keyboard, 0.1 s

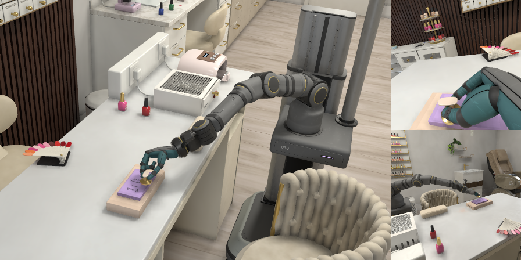R -86 823 1146, -33 53 -78, -92 1 39, 2, tips 13 28 104, 13 49 105, 6 37 54. Camera 906, 3 50 87, 100 -7 0

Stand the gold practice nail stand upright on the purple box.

> a2 f8 w2 x2
